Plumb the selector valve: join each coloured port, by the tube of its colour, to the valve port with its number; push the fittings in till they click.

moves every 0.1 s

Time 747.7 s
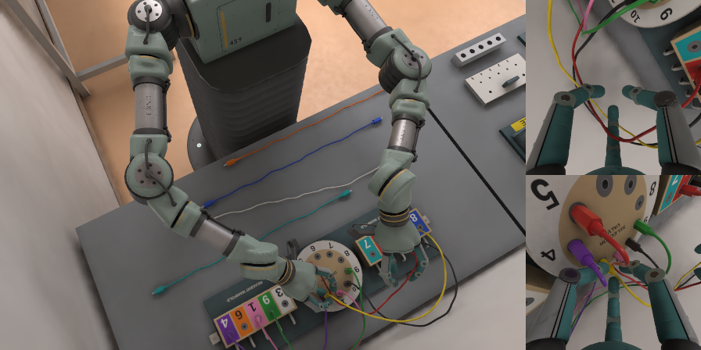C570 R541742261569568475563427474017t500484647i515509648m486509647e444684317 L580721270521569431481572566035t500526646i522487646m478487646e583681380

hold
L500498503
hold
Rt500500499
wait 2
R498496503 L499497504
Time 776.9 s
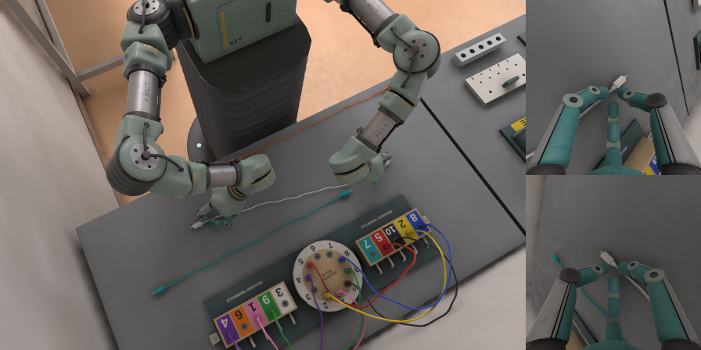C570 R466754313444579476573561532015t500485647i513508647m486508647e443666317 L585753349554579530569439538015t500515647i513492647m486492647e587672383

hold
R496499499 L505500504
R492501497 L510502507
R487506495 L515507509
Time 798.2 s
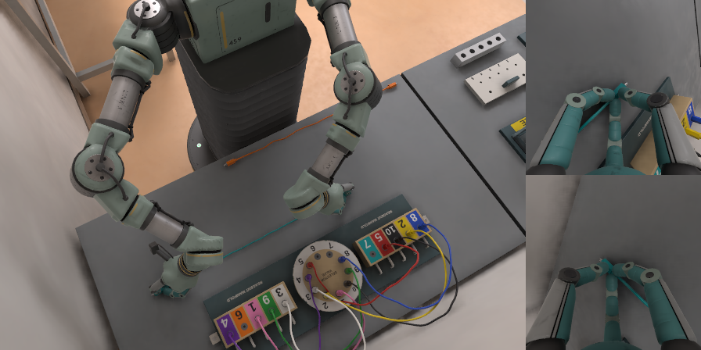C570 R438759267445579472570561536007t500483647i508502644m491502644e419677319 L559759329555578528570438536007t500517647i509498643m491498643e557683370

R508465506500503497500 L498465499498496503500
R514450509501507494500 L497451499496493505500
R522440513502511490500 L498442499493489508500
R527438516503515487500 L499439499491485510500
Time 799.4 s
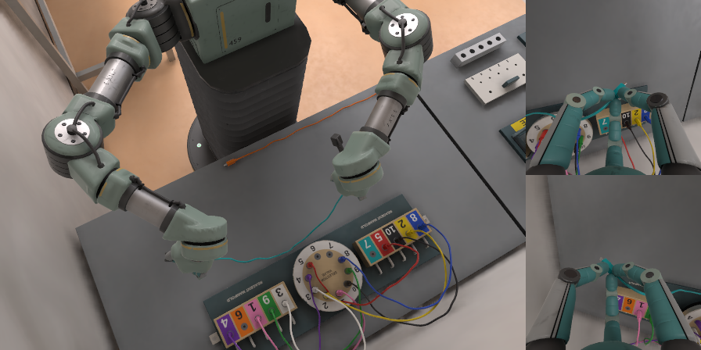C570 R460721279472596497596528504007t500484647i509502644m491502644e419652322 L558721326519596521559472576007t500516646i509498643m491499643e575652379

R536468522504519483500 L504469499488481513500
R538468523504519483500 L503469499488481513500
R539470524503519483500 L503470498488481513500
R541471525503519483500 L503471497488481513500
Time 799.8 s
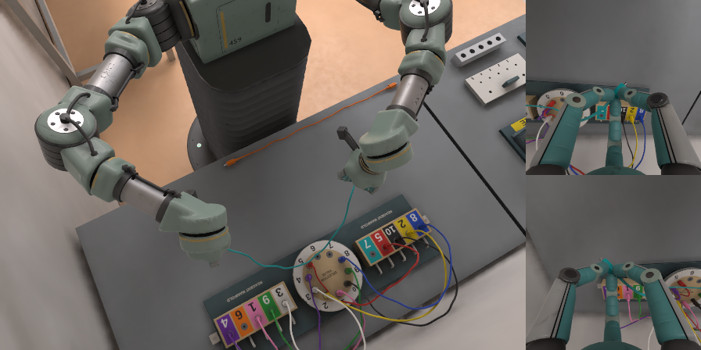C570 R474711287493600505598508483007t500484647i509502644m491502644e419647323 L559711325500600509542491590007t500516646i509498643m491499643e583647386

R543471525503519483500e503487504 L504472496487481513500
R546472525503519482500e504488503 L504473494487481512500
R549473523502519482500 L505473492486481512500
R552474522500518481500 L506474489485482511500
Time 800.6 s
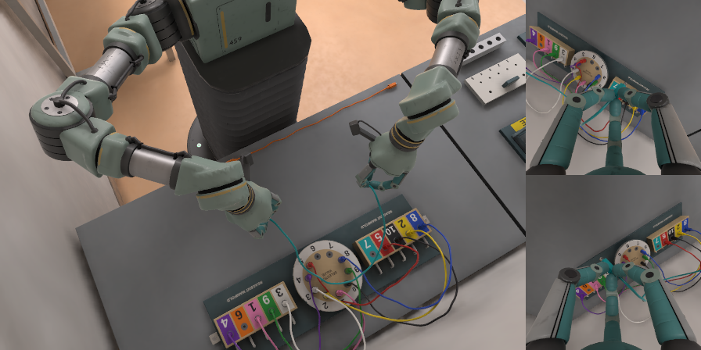C570 R503696298530595502583475449007t500484647i509502644m491502644e421641325 L561696317481595477506525597007t500516646i509498643m491499643e597643398

R563488491487509480500e523503495 L519488461476491501500e509510504
R562493484484506481500e526506493 L522494457475493498500
R560501478481504482500e529510492 L523502453475495495500
R558510474479502484500 L524510452475497492500
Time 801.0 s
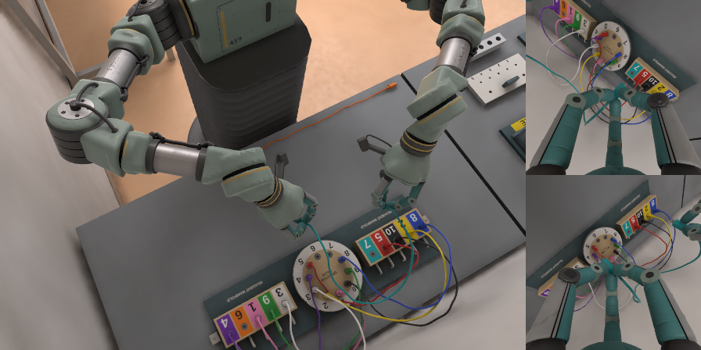C570 R526693294550585484569450447007t500484647i509502644m491502644e428642323 L568693302484585450496550586007t500516646i509498643m491499643e599646399

R553524472479501485500 L523525454476498491500
R547539474480500488500 L520538459478499490500
R536554482483500490500 L515553470483500491500
R526564491486499493500 L509563481487500493500
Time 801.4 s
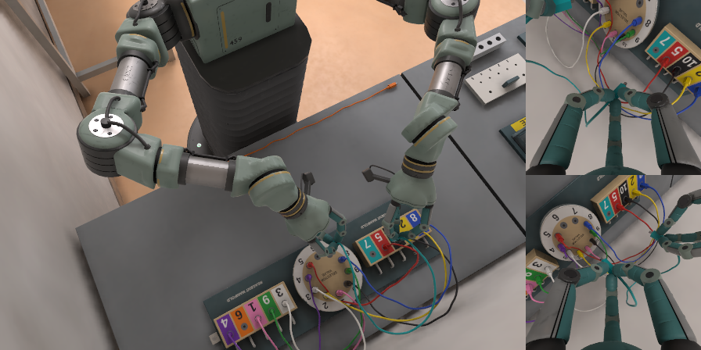C570 R542702285561572467560431459007t500484647i509502644m491502644e437650320 L575703288493572431500569572007t500516646i509498643m491499643e600657396

R515570500491499495500 L503569492491501495500
R508570506494499497500 L498570501
R502563509 L496563506
R499553510498500499500 L496553509498500499500
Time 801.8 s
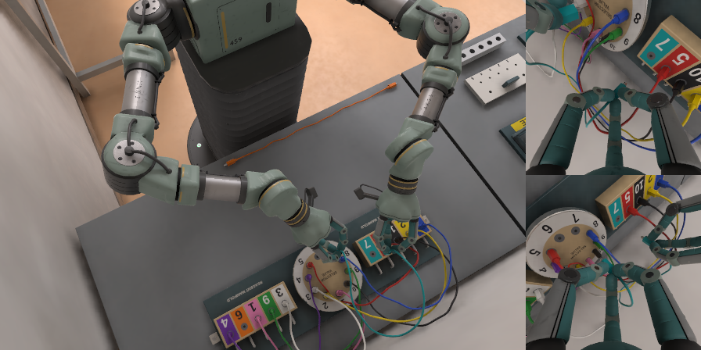C570 R546723284564567462557426465007t500484647i509502644m491502644e440665317 L576724286495567426504574567007t500516646i509498643m491499643e602671395

R497539509 L496539508e499526498
R497526507 L497526507
R498514505 L497514505
hold
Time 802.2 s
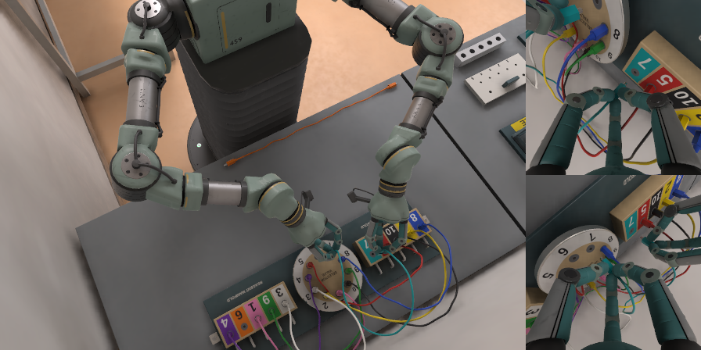C570 R545734287564566461557425466007t500484647i509502644m491502644e440674316 L575734287496566425504575566007t500516646i509498643m491499643e602677396

hold
hold
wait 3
R499499501 L499499501
R499499500 L499499500
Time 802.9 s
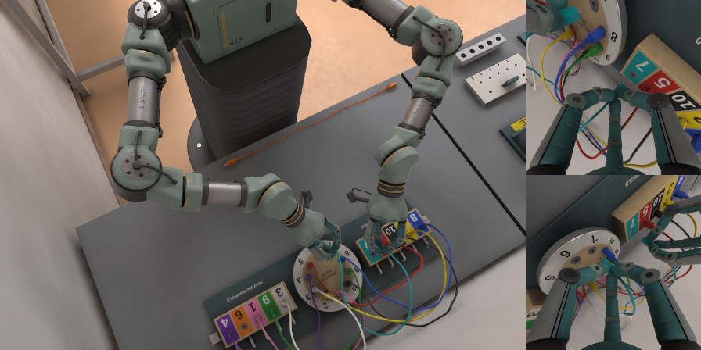C570 R545735287564566461557425466007t500484647i509502644m491502644e440675316 L575735288496566425504575566007t500516646i509498643m491499643e602678396

hold
hold
R499499501
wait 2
R499501502e504499500 L499500502501499500500
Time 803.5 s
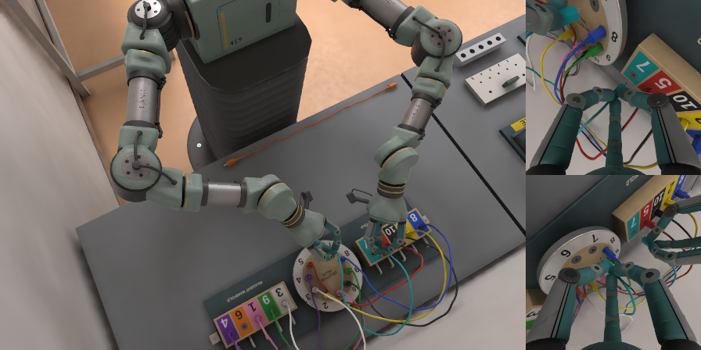C570 R545735286564566461557425466007t500484647i509502644m491502644e440675316 L575735287496566425504575566007t500516646i509498643m491499643e602678395

R499503502500500501500 L499503502502499500500
R499506503 L499505502503499501500
R499508503500500502500 L499508502503499501500
R499509503 L499508501
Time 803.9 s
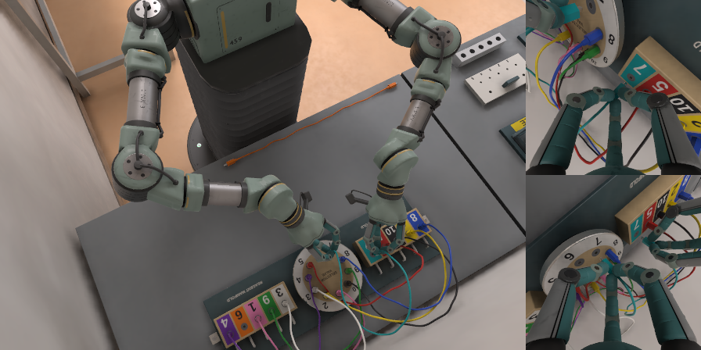C570 R545737287563567461558426466007t500484647i509502644m491502644e440675316 L575737287496568427503573568007t500516646i509498643m491499643e601678395

R499509502 L498509501502499500500
R499507502 L499507502
R500506502 L499506502
R500504502 L499505502
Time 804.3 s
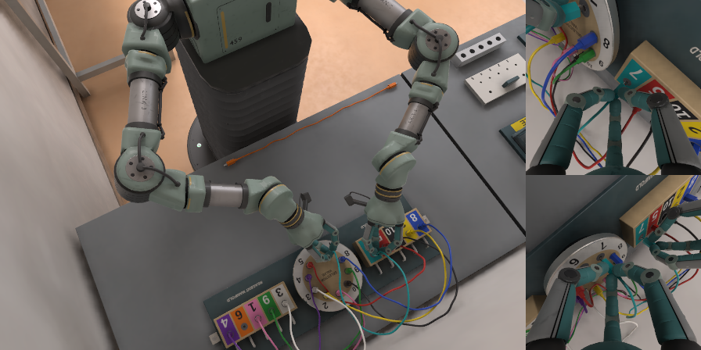C570 R544740287563567461558426466007t500484647i509502644m491502644e441676316 L575740287497569428502572569007t500516646i509498643m491499643e600679394

R500505502 L499505502
R500505501 L499506502
R499507502501500500500 L500507502
R499508502 L500508502
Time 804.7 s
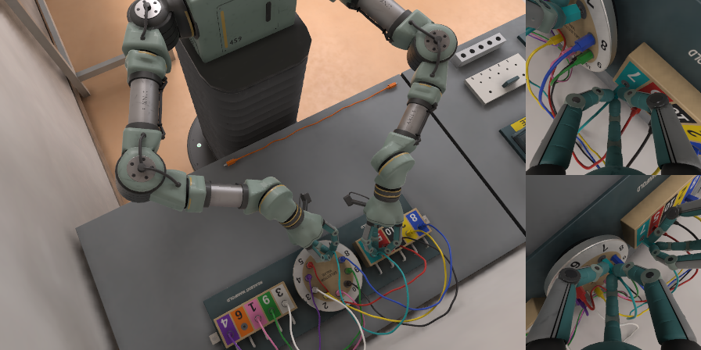C570 R544741287563567461558426466007t500484647i509503644m491503644e441678316 L575741288497569428502572569007t500516646i509497643m491497643e600680394

R498508502 L500509502
R499507501
R499506501
Ri490495494m511495493
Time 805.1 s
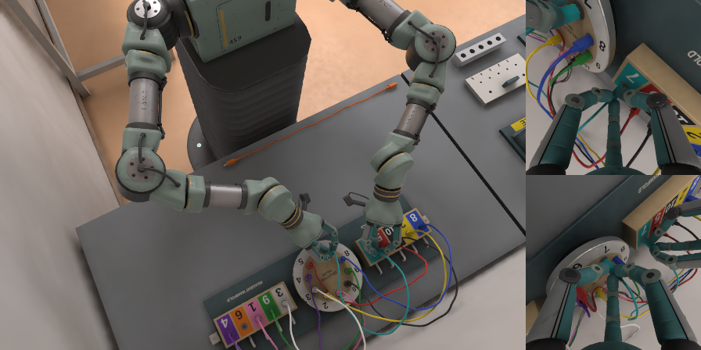C570 R544742287563567461557426465007t500485646i508504644m491504644e441679316 L575742288497569427502573569007t500515646i509496643m491496644e600681394

hold
hold
R498509502 L499510503
R497513502 L499514504
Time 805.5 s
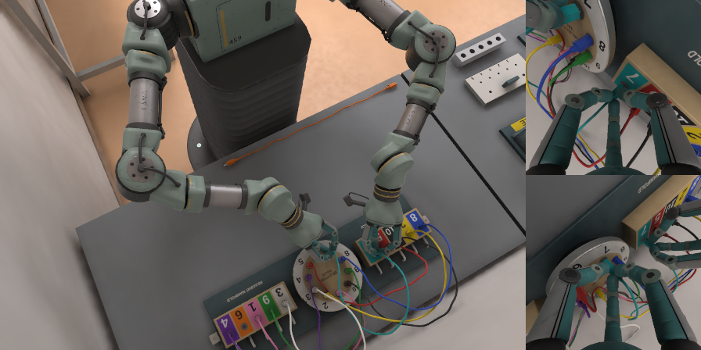C570 R544742287564567461557426466007t500485646i508504644m491504644e441679316 L575742288497569427502573569007t500515646i509495643m491496644e600681394

R496516503 L500517505
R496518503 L500519506
R497516503 L500519506m512508492
R497517502 L500519505m512508492
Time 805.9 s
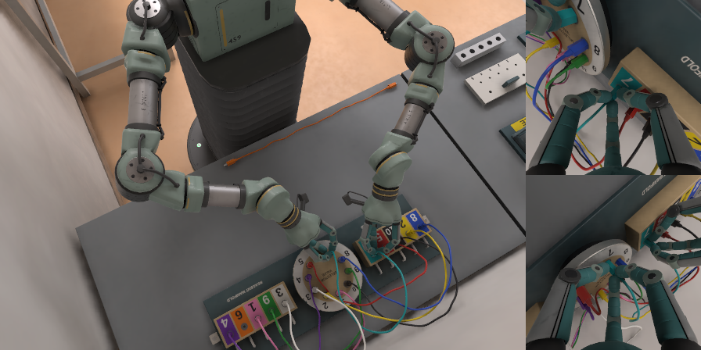C570 R544744288564566461557425466010t500485646i508508644m491508644e440681316 L574744289497568427502573568009t500514646i508493644m491493644e601683394

L500516503
L500515502
R499510501 L500510501
R500505500 L500506499
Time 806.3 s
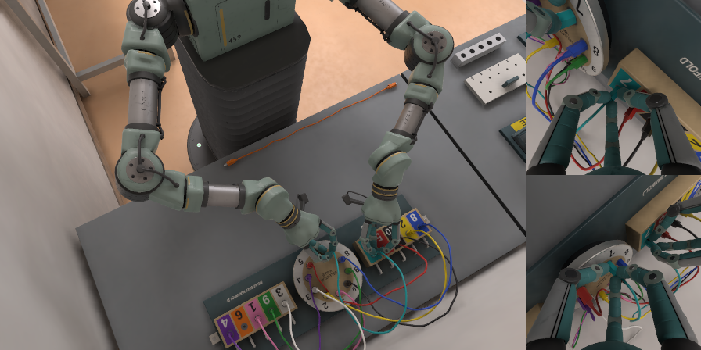C570 R543744288564566461557425466011t500485646i508509645m491509644e440682316 L574744289497568427502573568010t500514646i508492644m491492644e601684395

R502500499 L500501498
R502497499 L500497497
R502494499i490492494 L500495497
R501494500 L500494498
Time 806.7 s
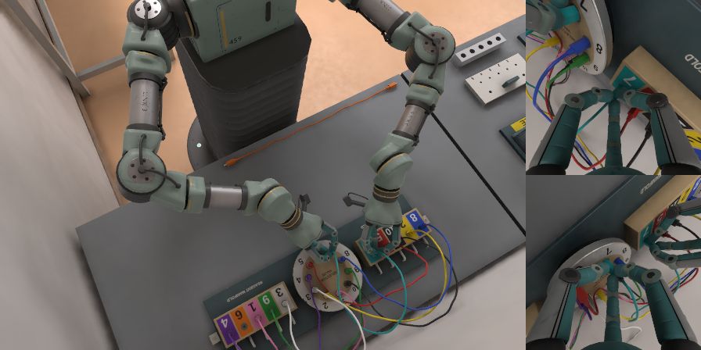C570 R544743287563567462558426465007t500485646i509503644m491503643e441680316 L574743288496569428502572569006t500515646i509497643m491497643e600683394

R500495501 L500494500
hold
L500496501t500498499i488502494m512502494
Lt500497499
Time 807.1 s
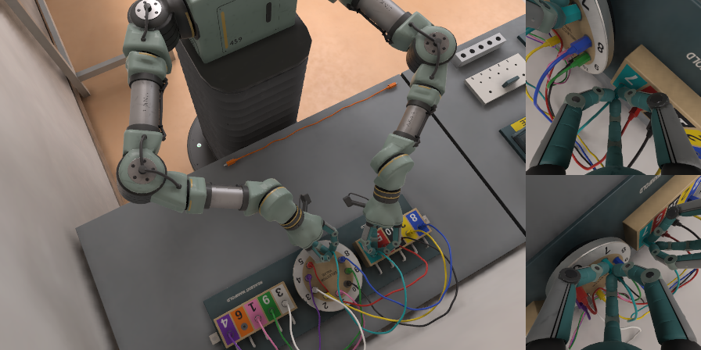C570 R545742287563568462558426465007t500484647i509502644m491502643e441679316 L574742287496570428502572570007t500516646i509499643m491498643e600682394

hold
hold
Ri506507503m495507504 Lt500499500i505493504m494493504
Ri507509504m494508505 Li506491505m493491505
R500497501i507509504m493509505 Li507490505m493491505
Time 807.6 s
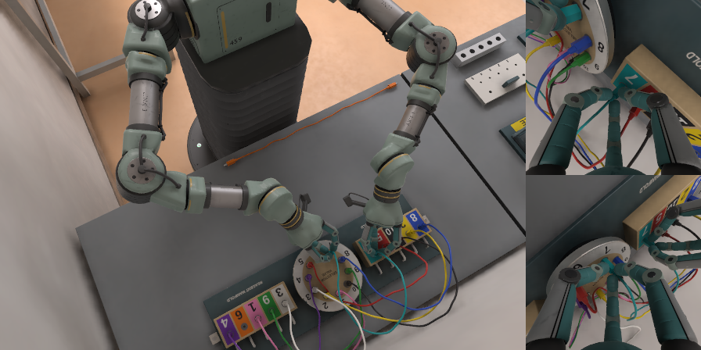C570 R544742287563568462558426465012t500485646i512506646m488506646e441679316 L575742288497570428502572570013t500517647i512494646m488494646e600681394

R500498502i503503501m497503501 L500498502t500498500i503496502
R496494504500500501500i500499500m500499499 L500494507501501500500i500501500m500501500
R490489509500499502500i498498499 L501488515502501499500t500497499i498503499
R481481517500497506500 L503480531505504497500e515476514
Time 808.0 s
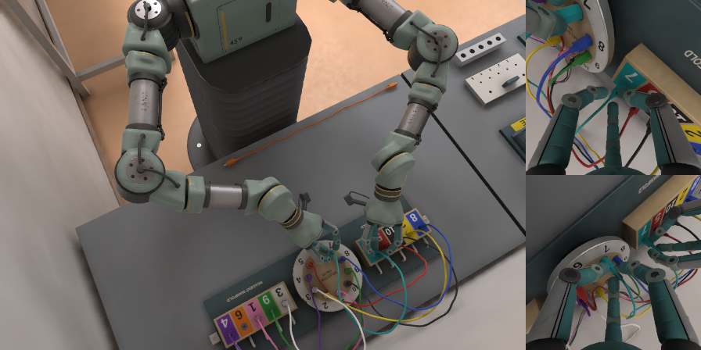C570 R544741288563568462559427465017t500485646i514509647m486509647e440677316 L575741289496570429503571570017t500515647i514491647m486491647e601680395

R474476527500494511500m501499500e490462501 L505476547509506494500t500500499m501501499e520466522
R468476535500492516500e492451503 L509476561513509491500t500501500e523459529
R467479540501490520500e497449505 L511479569517511489500
R467485541501489523500e503450507 L513485572519513488500
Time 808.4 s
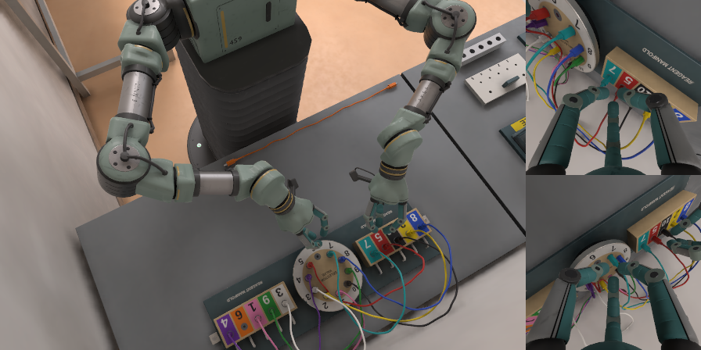C570 R535734296556576466570435470015t500485646i513508646m487508647e436665317 L577734304497577437513563577015t500515646i513492647m487492647e608669403

R468488540501488524500 L513488572520513488500
R470491539501487525500 L512492571521514487500
R471494539502487525500 L512494569521513487500
R472495538502487525500 L512495568521514487500
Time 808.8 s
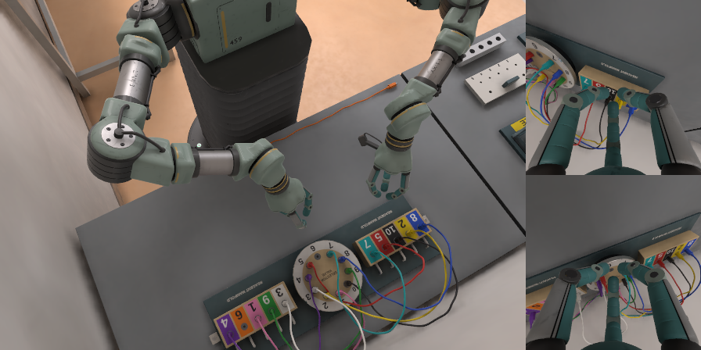C570 R525732308539588473587455480015t500485646i513508646m487508647e438651319 L581732326501589454532543584015t500515646i513492647m487492646e613658412

R472497538502488524500 L512497567521514487500
R473498538501488524500 L512499567521514487500
R473500538501488524500 L512500566521513487500
R473501537501487524500 L512501565521513487500
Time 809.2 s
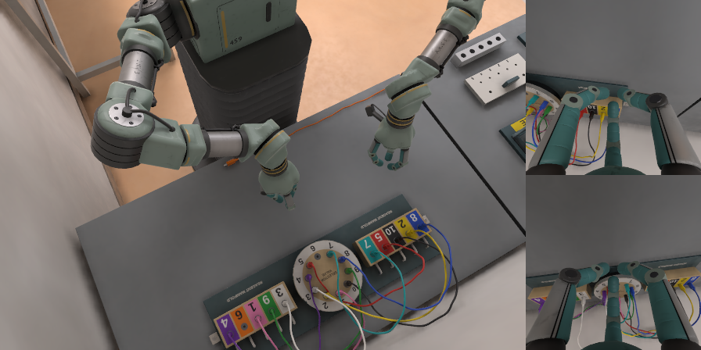C570 R516732320519596478597479491015t500485646i513508646m487508647e444642323 L585732347508596473548520585015t500515646i513492647m487492646e615651419

R473502537501487524500 L512502565521513487500
R474503536501487524500 L512503565521513487500
R474504537501488524500 L512505565520514487500e502491511
R474506537501488524500 L512506565520514487500e504498511
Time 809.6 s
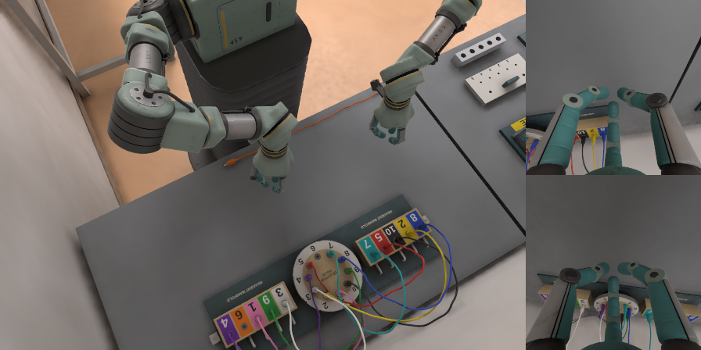C570 R508733331497598480600504505015t500485646i513508646m487508647e454636326 L590733367519598492561495579015t500515646i513492647m487492646e616646424

R473507537501488524500 L512507565520514487500e506506510
R473509536501488524500 L512509565520513487500e508512510
R473511537501488524500 L512511565520513487500e509518509
R473514537501488524500 L512514565520513487500e509523507
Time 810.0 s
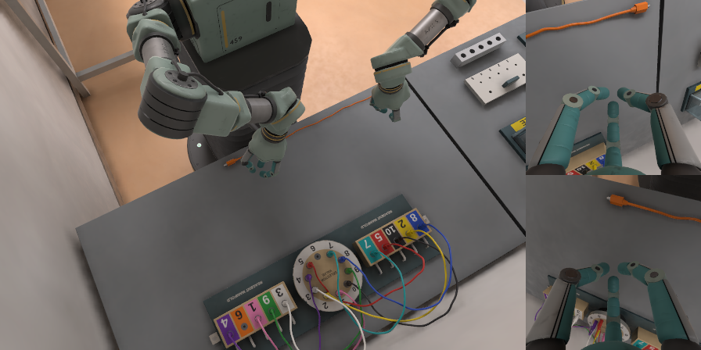C570 R499736342475594479594529518015t500485646i513508646m487508647e467633331 L594736387532594508569471566015t500515646i513492647m487492646e618649428

R473518537501488524500 L511517564520513486500e509528503
R474523537501488524500 L510523563520513487500e508535499
R476528535501488523500 L508528560519512487500e508541496
R481533531501490519500e552540514 L505533550516511489500e506546493
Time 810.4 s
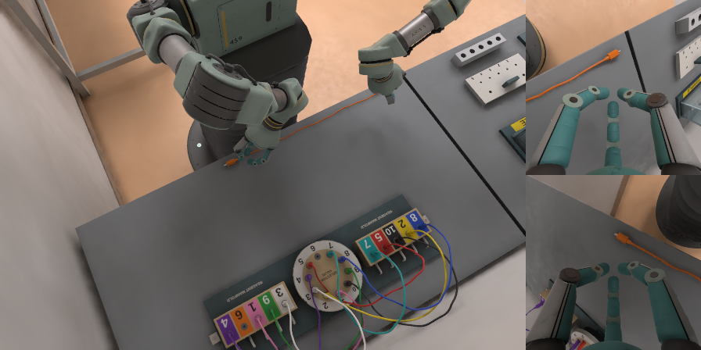C570 R491742353455586475581551529015t500485646i513508646m487508647e485638337 L598742407547586522572449548015t500515646i513492647m487492646e621658429

R487535525501492514500e539549506 L502534537512508492500e502547493
R493531517501495509500e523547498 L499530523508505495500e502541493
R496524510e511539494 L497522512e501532496
Re503524494 L497513505e500521498
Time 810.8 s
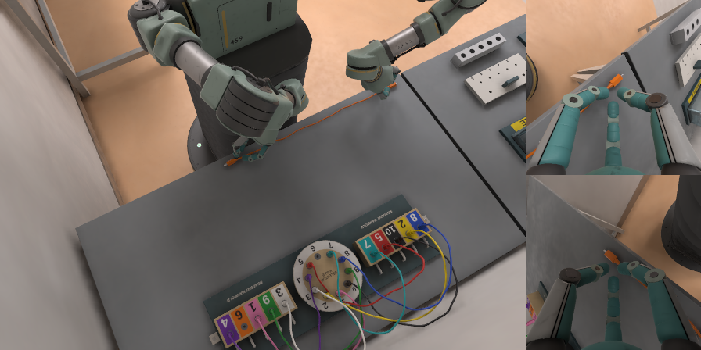C570 R488751359446579473571561535015t500485646i513508646m487508647e495651338 L599751417554580527571440537015t500515646i513492647m487492646e622671427

hold
hold
R499500501
hold
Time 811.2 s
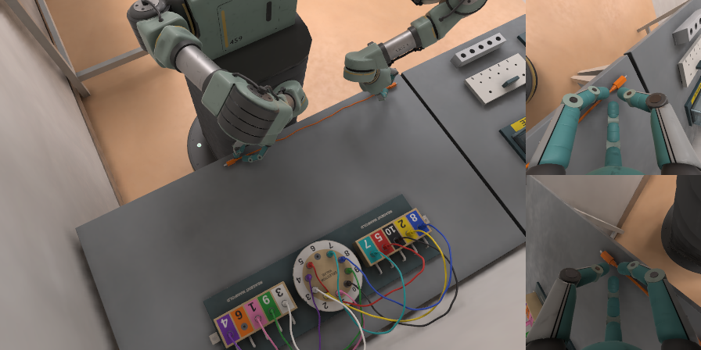C570 R488753360445579472571561536015t500485646i513508646m487508647e495654337 L599754417555579528570439536015t500515646i513492647m487492646e622673427

hold
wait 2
R498499500 L498498499
hold
hold
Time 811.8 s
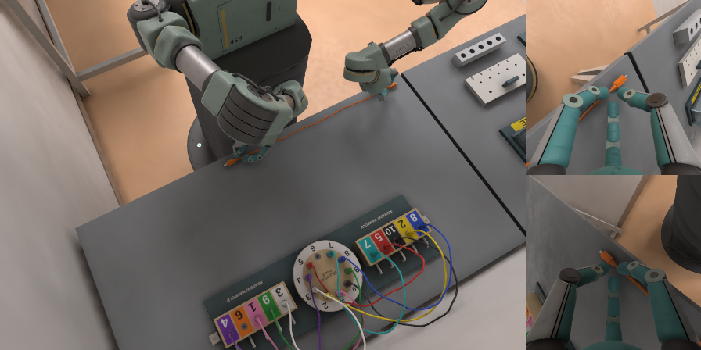C570 R488754360445579472571561536015t500485646i513508646m487508647e495654337 L599754417555579528571439536015t500515646i513492647m487492646e622673427

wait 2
R495500498 L503500503
R490502496 L508502505500500499500
R485507493500499500500 L513507508
R483512493 L514511508
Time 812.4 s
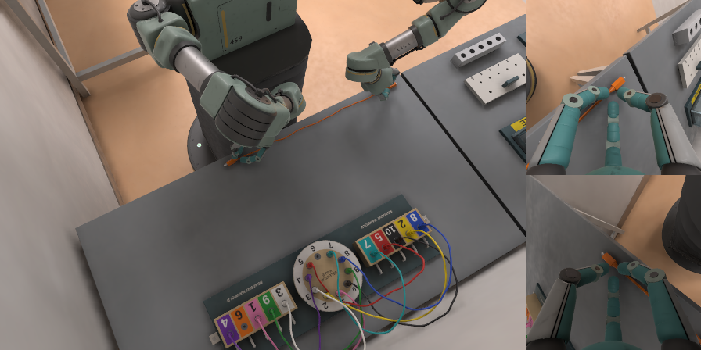C570 R486754359446579472571561536015t500485646i513508646m487508647e494655336 L601754418555579528570439536015t500515646i513492647m487492646e623674430

R486514494e492519491 L511513507
R491512496e493520492 L506512504
R496508498e495515494 L502508502
Re497508496
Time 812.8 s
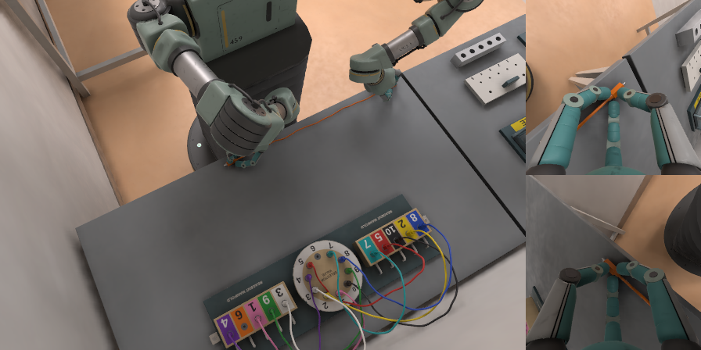C570 R483758357446579472570561536012t500485646i512506645m488505646e491659333 L604758419555579528570438536012t500515646i513495646m487494645e624677433

Rm499503501 Li501497501
R498502500i502503502 Lm499497502
Rm498505501 Li502495501m498496502
Ri502504502m498505502 Li502494502
Ri502505503m498506502 Li490503497m511504496
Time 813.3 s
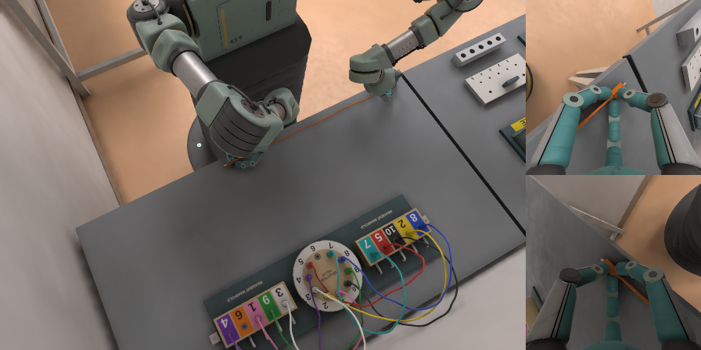C570 R483758357446579472570561536012t500485646i512505645m488505645e491660333 L604758419555579527570438536012t500515646i513495645m488495645e624678434

Ri503506503 Li480509487m519509487
Rm497507503 Li483508488m516508488
Rt500499500i504507503 Lt500499500i486505490m514505490
Rm497508503 Lt500497499i487503492m513503492
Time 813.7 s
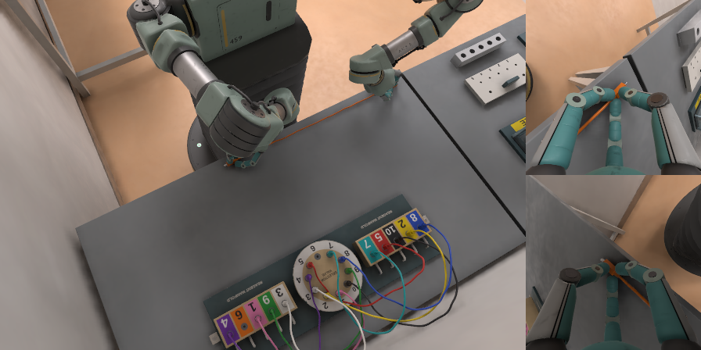C570 R483758357446579472570561536012t500485646i512505645m488505645e491660333 L604759419555579528570438536007t500517647i509499643m492499643e624678433

Ri504508503
Ri505508504m496509503
Rt500501500
Ri505509504m496510504
hold
Ri506509504m496510504
Ri506510504m495511504
R499503500500500500500
Ri507510504
Rm494512504
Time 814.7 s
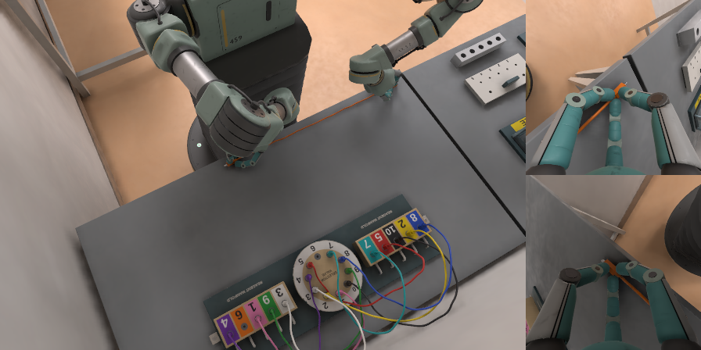C570 R483758357445579472570562536012t500485646i512506646m488506646e491660333 L604759419555578528570438536007t500517647i509499643m492499643e624678433

Ri490495497m510495497
Ri482490488m518490488
Ri482491488m517491488
Ri486495490m513495491
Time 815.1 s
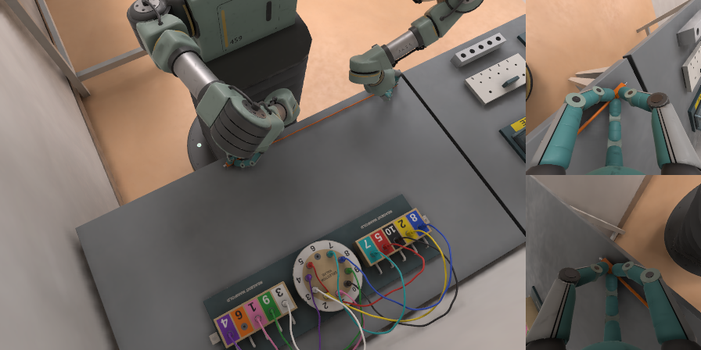C570 R483759357445579472570561536007t500483647i509501643m492501643e492660333 L604759419555578528570438536007t500517647i509499643m492499643e624678433

Rt500502499i487498493m512498493
Ri488498493
hold
hold
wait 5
